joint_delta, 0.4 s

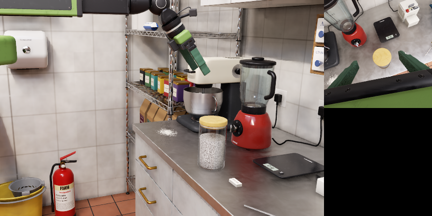R joints -36 119 0 -55 0, 683 466 361, 46 34 -82, 59 -80 0, 110. Torso joints 971. Camera 1018 -654 504, -38 89 -24, 92 39 2

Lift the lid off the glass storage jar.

R500500500499500500 T485
